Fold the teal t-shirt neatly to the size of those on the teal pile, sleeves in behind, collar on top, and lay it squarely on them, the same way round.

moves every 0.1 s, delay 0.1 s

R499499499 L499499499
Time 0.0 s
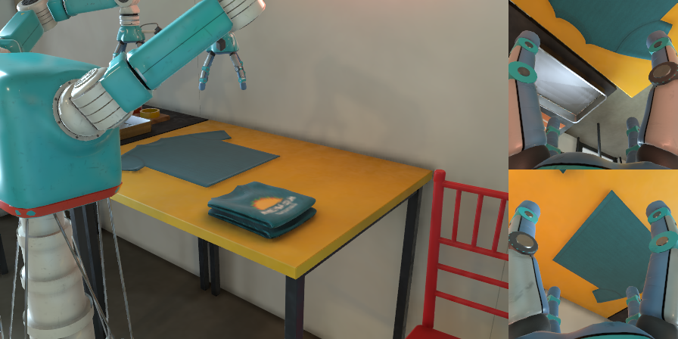C521 R480563578500600499428500570126t500427623i572500623m500572623r428500623e490508507 L404564655500600500572500430126t500573623i573500623m500427623r427500623e332523658

R503497495498500499500
R510493489495501497500
R516490483493502496500
R519489479491502495500
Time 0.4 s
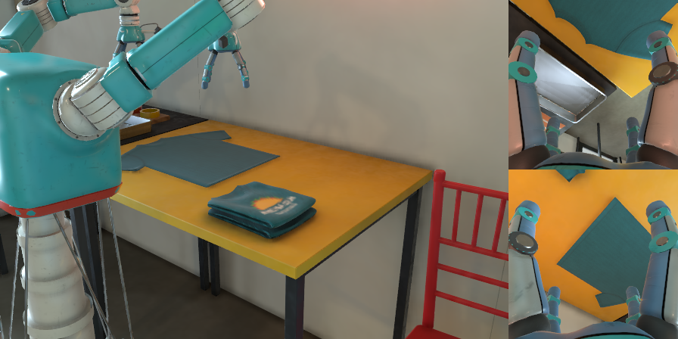C521 R484561574502600493429507570126t500427623i572500623m500572623r428500623e490508505 L404564655500600500572500430126t500573623i573500623m500427623r427500623e332523658

R522487476489503494500
R524486474487503493500
R526485472486503493500e494490495
R528485470486503493500e488483494
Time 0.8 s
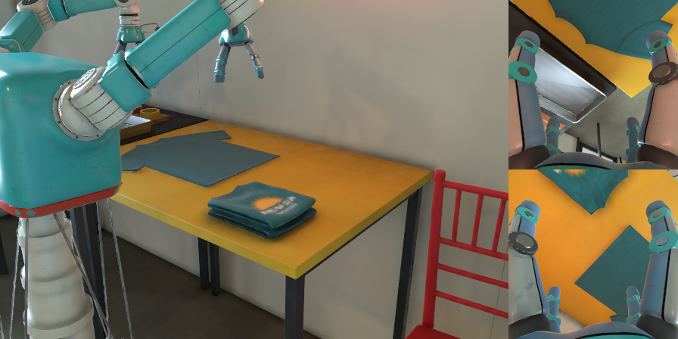C521 R494555562510596474434526570126t500427623i572500623m500572623r428500623e488505503 L404564655500600500572500430126t500573623i573500623m500427623r427500623e332523658

R529484469486503492500e484479495
R529484468485504492500e487484496
R529484469486504492500e493492497
R528486471486503493500
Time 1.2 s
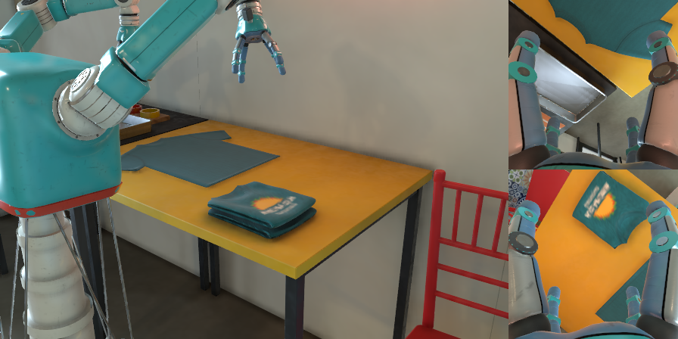C521 R505550550517588456440544566126t500427623i572500623m500572623r428500623e484499502 L403564655500600500572500430126t500573623i573500623m500427623r427500623e332523658

R525486473487503493500
R522487476489503493500e497496498
R520489478490502494500e493492500
R517490481491501495500e493492501
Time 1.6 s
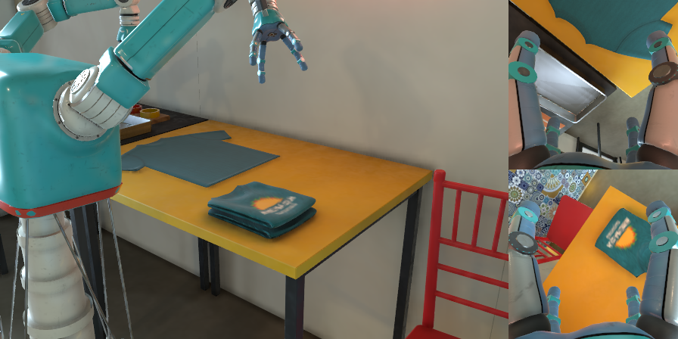C521 R516544537522576439448562558126t500427623i572500623m500572623r428500623e482497500 L404564655500600500572500430126t500573623i573500623m500427623r427500623e332523658

R511493488494501497500e495495501
hold
hold
R499499499
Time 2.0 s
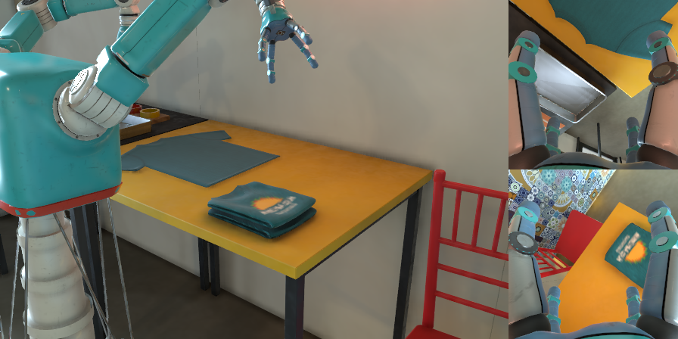C521 R519542534523572434450567555126t500427623i572500623m500572623r428500623e481496501 L404564655500600500572500430126t500573623i573500623m500427623r427500623e332523658

hold
R498500499500498500500
R496501499500495501500
R494502498500492503500
R492504498500490504500
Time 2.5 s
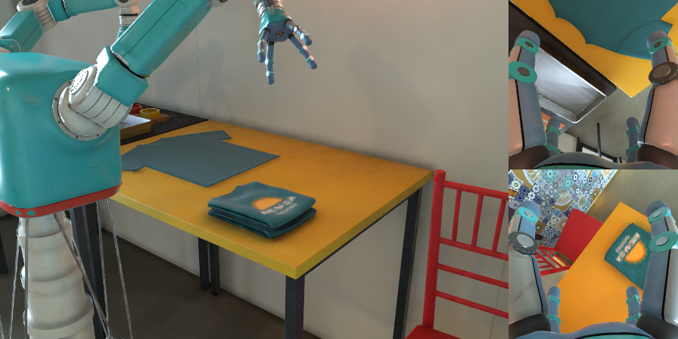C521 R518543534526572435446566552126t500427623i572500623m500572623r428500623e481496499 L404564655500600500572500430126t500573623i573500623m500427623r427500623e332523658

R491505498500488504500
R490505497500487504500
R490505497501486504500
R490506497501486505500
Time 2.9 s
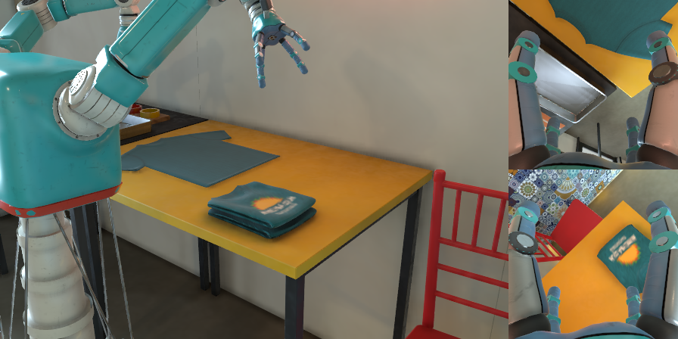C521 R515545533531573440435563543126t500427623i572500623m500572623r428500623e481495495 L404564655500600500572500430126t500573623i573500623m500427623r427500623e332523658

R489507497500485505500
R488507497500484505500
R488506497500484505500
R489506497500485505500
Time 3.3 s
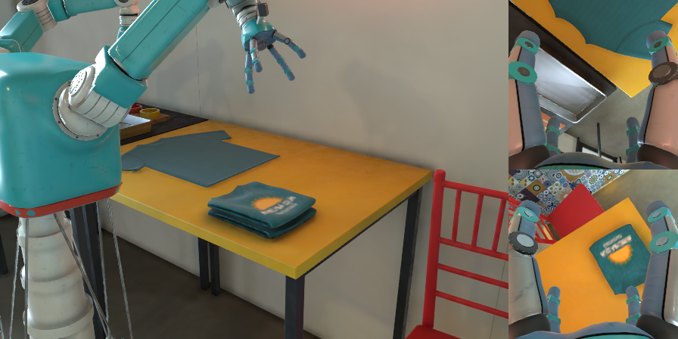C521 R511549533539577450422557525126t500427623i572500623m500572623r428500623e482496487 L404564655500600499572500430126t500573623i573500623m500427623r427500623e332523658

R490506497500486505500
R491506497500486505500
R491505497500487505500
R491505497501489504500
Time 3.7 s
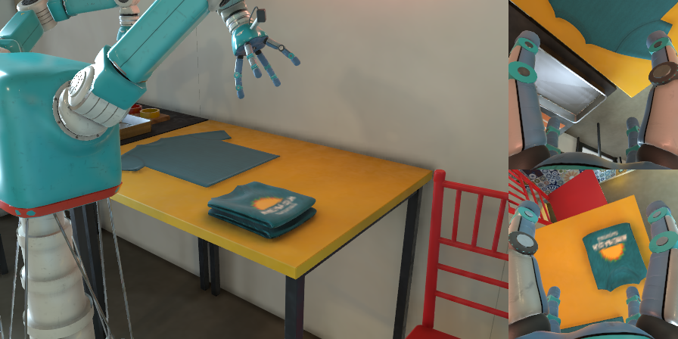C521 R507552532543580459414550508126t500427623i572500623m500572623r428500623e483497481 L404564655500600500572500430126t500573623i573500623m500427623r427500623e332523658

R492504498500490504500e499501490
R494503498500491503500
R496501498500494502500
R498500499
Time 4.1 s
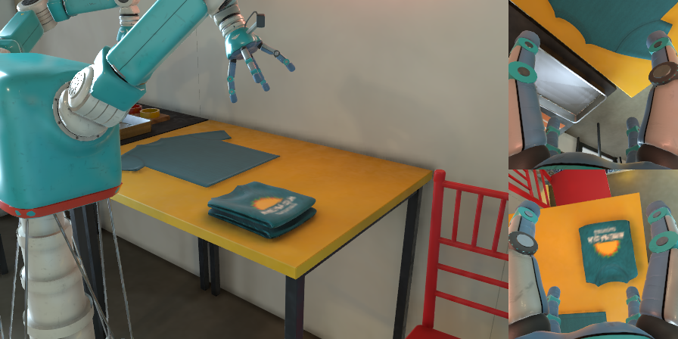C521 R504554532545583466411546495126t500427623i572500623m500572623r428500623e482498478 L404564655500600500572500430126t500573623i573500623m500427623r427500623e332523658

hold
hold
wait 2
R499498499
hold
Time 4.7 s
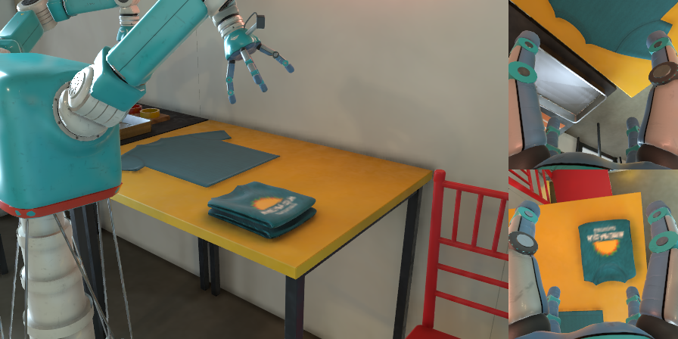C521 R503554532544583466411545495126t500427623i572500623m500572623r428500623e482498478 L404564655500600500572500430126t500573623i573500623m500427623r427500623e332523658

R499498499
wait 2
R498500500500497500500 L499500497500497500500
R496501502500494501500 L499502494500493500500
R495502503501492502500 L498504492500491500500
R495503503501491502500 L498504491500490500500
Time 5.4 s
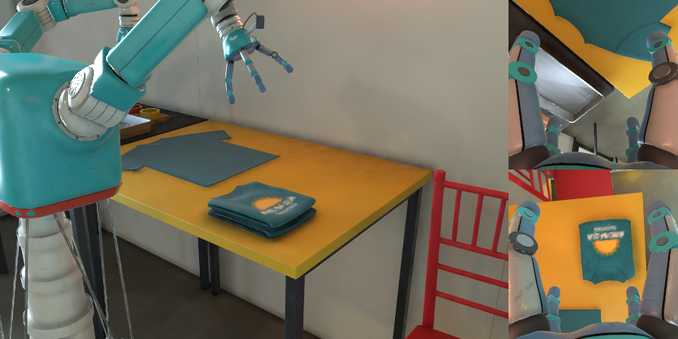C521 R503555532545583469411545490126t500427623i572500623m500572623r428500623e483499477 L403565653500600500576500435126t500573623i573500623m500427623r427500623e332523658

R495504503501489502500 L498505490500489500500
R494504504501488502500 L497505489500488500500
R494504504500488502500 L497506489500487500500
R493504505500487502500 L497506488500486499500
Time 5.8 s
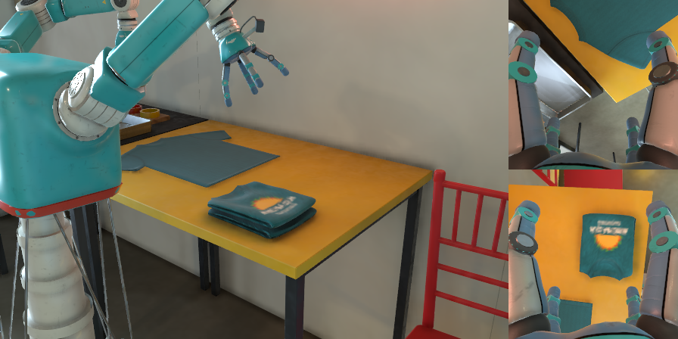C521 R501557535547585478413542476126t500427623i572500623m500572623r428500623e483500475 L402568649500600499586500449126t500573623i573500623m500427623r427500623e331523658

R493505505501486502500 L497507487500485500500
R493505505501486502500 L497508486500485500500
R493505506501486503500 L497508486501485500500
R492506506501485503500e501503494 L497508486500484500500
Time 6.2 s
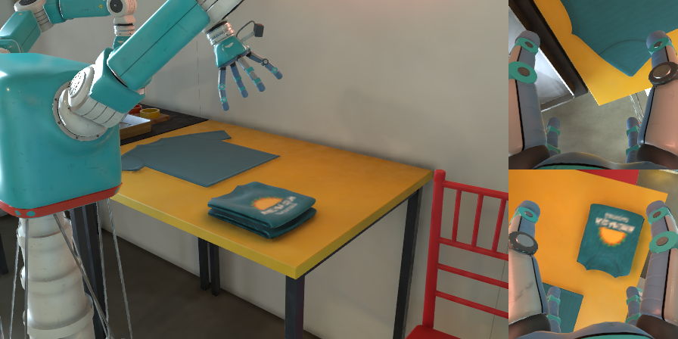C521 R498560537548587488418539459126t500427623i572500623m500572623r428500623e484502473 L401572644500600500595500469126t500573623i573500623m500427623r427500623e330523658

R492506506501484503500e501503493 L497508486500483500500
R492506506501484503500 L497508485500483500500
R492506506501484503500 L497508485500483500500
R492506506501484503500 L497509486500483500500e500495498
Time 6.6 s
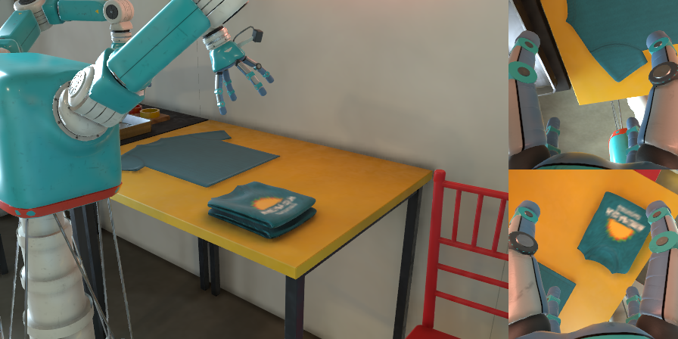C521 R495563541545589500428537441126t500427623i572500623m500572623r428500623e485504470 L399576638500600500600500494126t500573623i573500623m500427623r427500623e330523658

R492506506501484503500 L497508486500483499500e500496498
R493506506501485502500 L497508485500483499500
R493505506501485502500 L497508486500484500500
R493505506501485503500 L497508487500485500500
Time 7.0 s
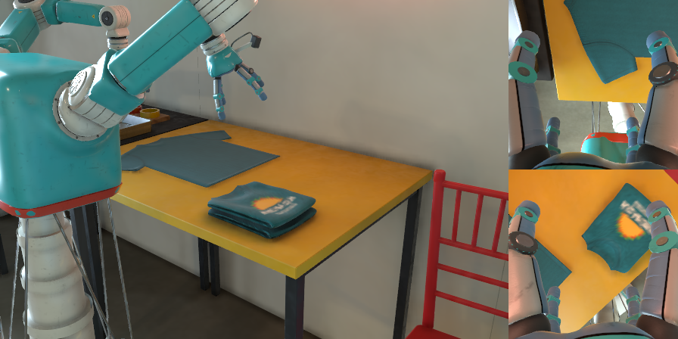C521 R492566544540591511442535426126t500427623i572500623m500572623r428500623e486506468 L398580632500600500598500519126t500573623i573500623m500427623r427500623e330521657

R493505505501486503500 L497507487500485500500
R493505505501487502500 L497507487500486500500
R494504505501488502500 L498506488500487500500
R495504504501488502500 L498506489500487500500
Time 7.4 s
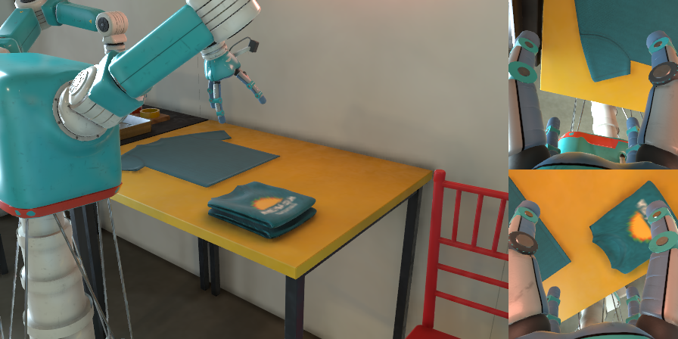C521 R489569547534592520457534416126t500427623i572500623m500572623r428500623e488509466 L397583627500600500592500540126t500573623i573500623m500427623r427500623e332521657

R495504504501489502500 L498505490500488500500
R495503504500491502500 L498505491500490500500
R496502503500492502500 L498504492500491500500
R496502503501493501500e500500498 L498503493500492500500
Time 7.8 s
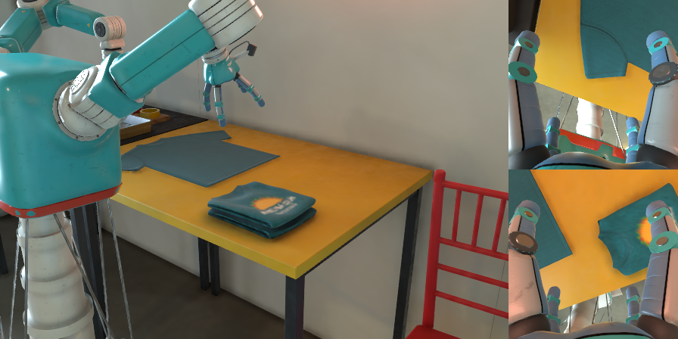C521 R487571549527593526469534411126t500427623i572500623m500572623r428500623e488511465 L396586623500600500584500555126t500573623i573500623m500427623r427500623e333521657

R498501501501496501500 L499501496
R498499500500498500500
hold
R500499499
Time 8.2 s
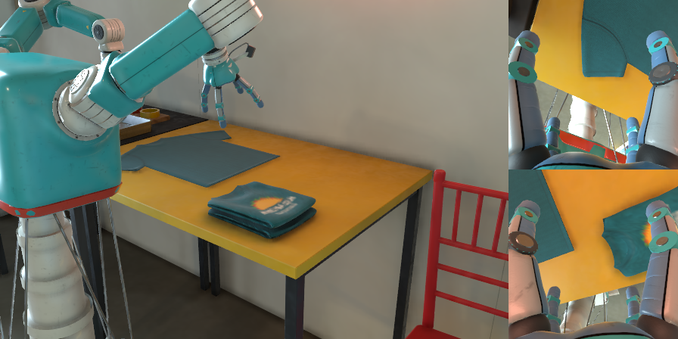C521 R486572550525593528474534410126t500427623i572500623m500572623r428500623e488510465 L395587621500600500581500559126t500573623i573500623m500427623r427500623e334521657

hold
L499499499
Li501500499r499500499
Li507500497r493500497
Li514500493r486500493
Li514500492r486500492
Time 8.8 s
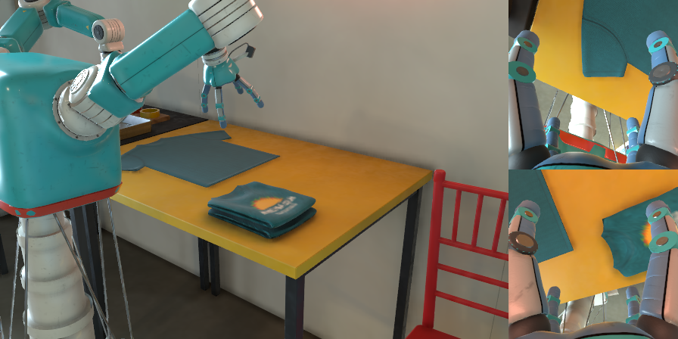C521 R486572550525593528474534410126t500427623i572500623m500572623r428500623e488511465 L395587621500600500581500559126t500573623i576500622m500427623r424500622e334521657

Li513500491r487500491
Li511500492r489500492
Li509500493r491500493
hold
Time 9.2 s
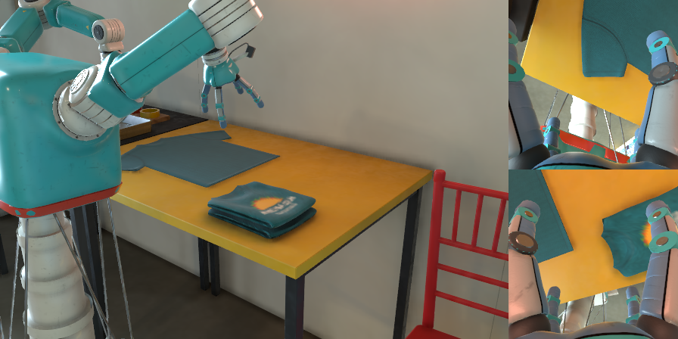C521 R486572550525593528474534410126t500427623i572500623m500572623r428500623e488511465 L395587621500600500581500559126t500573623i592500612m500427623r408500612e334521657

hold
Ri502500499r498500499
Ri508500496r492500496
Ri516500491r484500491
Ri516500491r484500491
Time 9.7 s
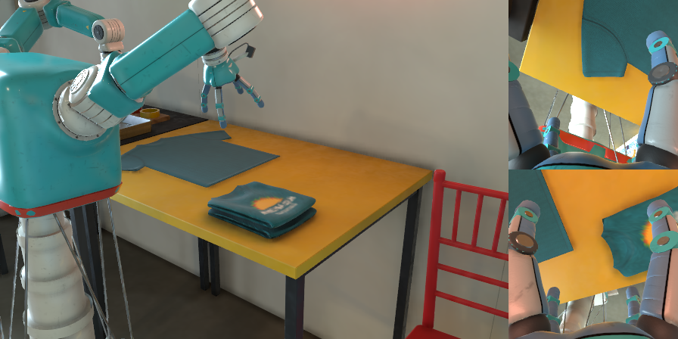C521 R486572550525593528474534410126t500427623i575500622m500572623r425500622e488511465 L395587621500600500581500559126t500573623i596500609m500427623r404500609e334521657

hold
Ri510500493r490500493
Ri508500494r492500494
hold
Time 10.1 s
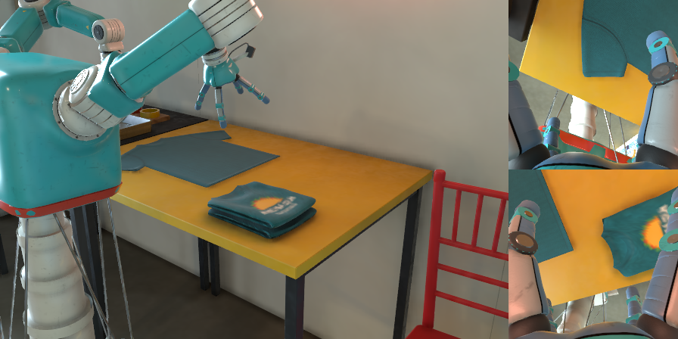C521 R486572550525593528474534410126t500427623i593500612m500572623r407500612e488511465 L395587621500600500581500559126t500573623i596500609m500427623r404500609e334521657

hold
R498502501499498500500t500508500m500492500 L500501499t500492500m500509500
R496506503499497501500t500512500m500488500 L499503498500499500500t500488500m500512500
R495508504498496501500t500511500m500489500 L499505497t500489500m500511500
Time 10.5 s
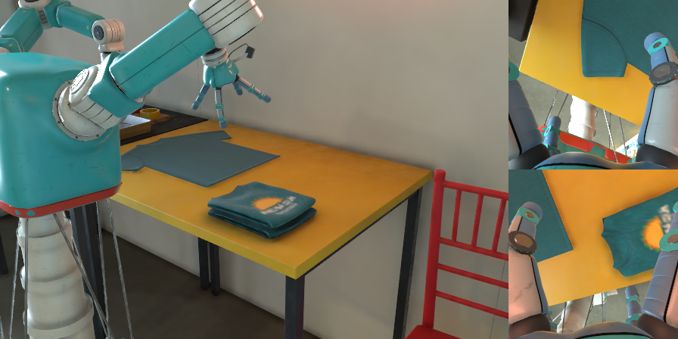C521 R486573550524593527476533409117t500435624i595500609m500565624r405500609e489510466 L395588621500600500580500560117t500565624i596500609m500435624r404500609e334521657

R494509504498495501500t500509499m500490499 L499506496t500491499m500510499
R494509505498494500500t500506500m500490500 L499507496t500494500m500511500
R494511505497494500500t500505500m500489500 L498507496500499500500t500495500m500511500
R494512506497494501500t500505500m500488500 L498508496t500495500m500512500
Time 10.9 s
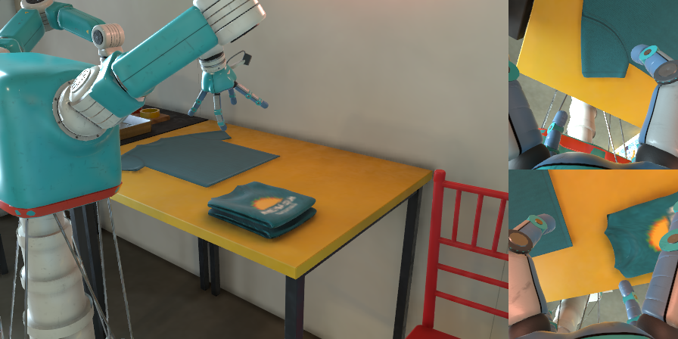C521 R483578553521594526483529406095t500444623i595500609m500553623r405500609e490510471 L395591620499600500580500560095t500556623i596500609m500448623r404500609e335522657

R493512506497494501500t500507500m500489500 L499509495500499499500t500493500m500512500e503500500
R493513506497493501500t500508500m500489500 L499509495t500492500m500512500
R492514506497492501500t500508500m500488500 L499508495500499500500t500492500m500512500
R492515507497492501500t500508500m500488500 L498510495t500492500m500512500
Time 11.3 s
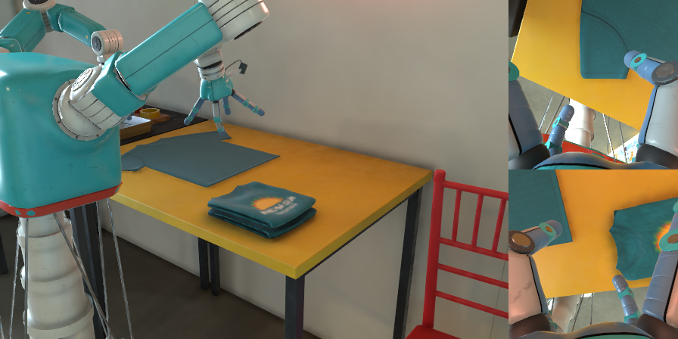C521 R480584555516596523493525403074t500453623i595500609m500540623r405500609e491510477 L394596618500600500579500561072t500547623i596500609m500461623r404500609e337523658

R492515508496492501500t500507500m500488500e501498520 L498511495500499500500t500493500m500512500
R492515508496492501500t500511500m500487500e501498522 L498511494t500489500m500512500
R491515508496492501500t500512500m500488500e502501521 L498511494500499500500t500488500m500512500
R491516508496491501500t500512500m500494500e502503523 L499511495t500488500m500506500
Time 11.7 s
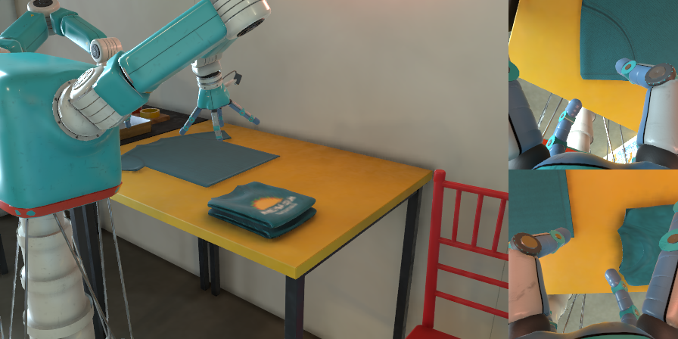C521 R477591559512597519504519402047t500465623i595500609m500526624r405500609e493509486 L394601616500600500578500562047t500535623i596500609m500475624r404500609e339525658

R491517508496491501500t500513500m500495500 L498511495500499500500t500487500m500505500
R491516508497491501500t500506500i501500499m500497499 L498511494t500494500m500503499
R491517508497491501500t500507497i499500500m500486494r501500500 L498511494500499500500t500493497i498500502m500514495r502500502
R491516508496492501500t500504500i501500499m500499500r499500499 L499511494500498500500t500496500i501500500m500501500r499500500
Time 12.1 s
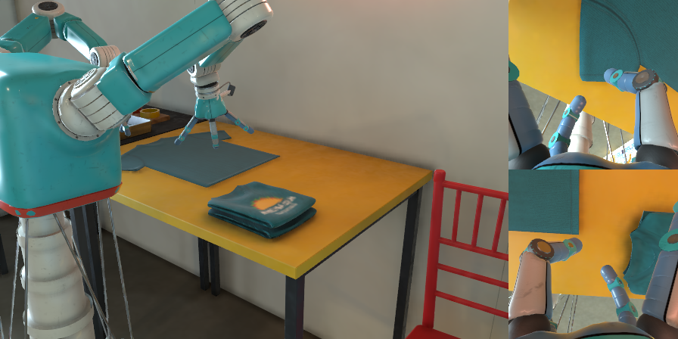C521 R473599563508599515517514402029t500476623i595500610m500519622r405500610e494512496 L393606613500600500577500563029t500524623i596500609m500482622r404500609e342528659

R491516508496492501500t500507498i501500499m500492497r499500499 L499512494t500493498i499500501m500508497r501500501
R491516507496492501500t500513494i499500500m500484491r501500500 L498511494t500487495i496500504m500515492r504500504
R492516507497492501500t500501500i503500498m500501500r498500498 L498510495501499499500t500499500i500500499m500498500r500500499
R492515507497492501500t500496503m500509504r497500497 L498510495t500504502i503500497m500491503r497500497
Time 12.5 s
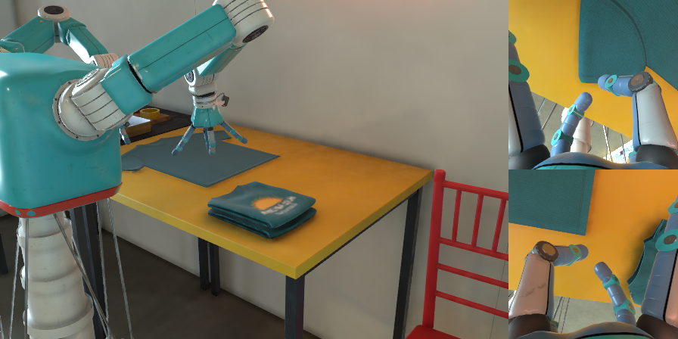C521 R470606566505599510527508404008t500486619i592500612m500508617r408500612e494514503 L392611611500600500576500565008t500514620i593500611m500492618r407500611e344530659

R492514507497492501500i506500495r497500497 L499510495500499500500i503500497r496500497
R492513507497493501500i503500497r497500497e497506520 L499509495
R493513506497493501500i502500498 L499509495500499500500
R493512506497493501500 L498508495m500498501
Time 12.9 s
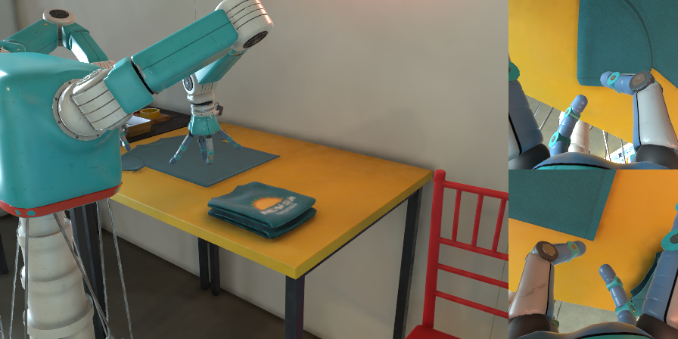C521 R467613569502600506538505407026t500480623i595500609m500519623r408500612e494518512 L392615610500600500576500566026t500520623i596500609m500481622r403500608e347533659

R494511505497494501500 L498507496500499500500
R494510505498495500500 L499506497
R494509505498495500500 L499506496
R495508504498495501500 L499506496
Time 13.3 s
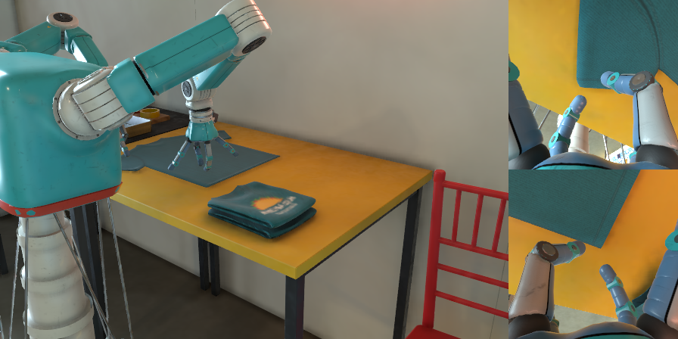C521 R464618572501600502546501411027t500479624i596500609m500520623r408500613e493522520 L392619608500600500575500566027t500521623i596500609m500480623r405500610e350536659

R496506503498496501500 L499505497500499500500
R498503501
hold
R499499499
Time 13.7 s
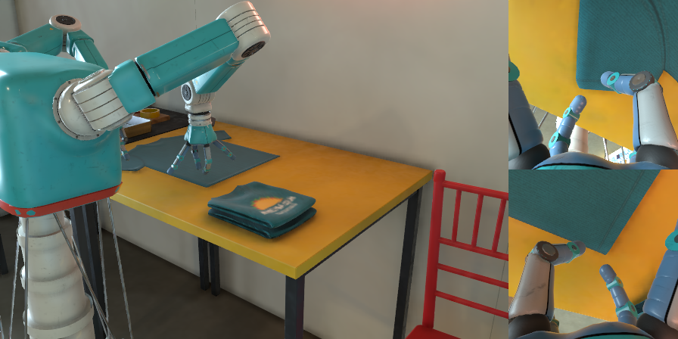C521 R463621573500600500550500413027t500479624i596500609m500520623r408500613e493524522 L391621607500600500574500567027t500521623i596500609m500480623r405500610e350538659

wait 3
L499498499
hold
L499498499
hold
hold
R500501500 L499501500e500498500
R500503500 L499503500
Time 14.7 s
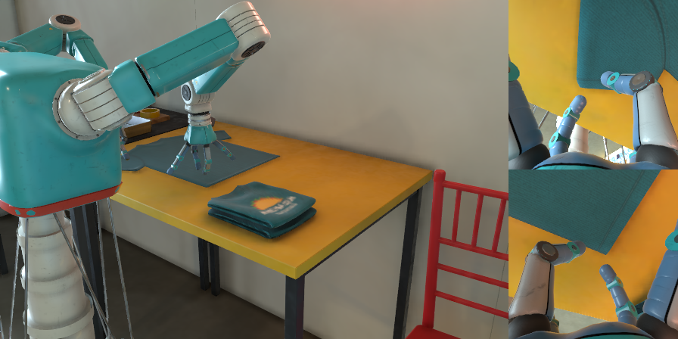C521 R464621573500600500549500413027t500479624i596500609m500520623r408500613e493524522 L391621607500600500574500567027t500521623i596500609m500480623r405500610e350537659

R500506499 L500505499
R499507499 L500507499
R499508500 L499509500
R500508500 L499509500
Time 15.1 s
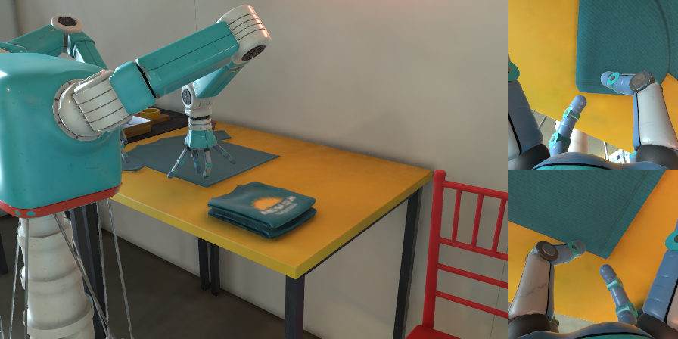C521 R464624573500600500549500413027t500479624i596500609m500520623r408500613e494526523 L391624607500600500574500567027t500521623i596500609m500480623r405500610e352539659

R500508499 L500508499
R500507499 L500507499
R499506500 L499506500
R499504500 L499505500
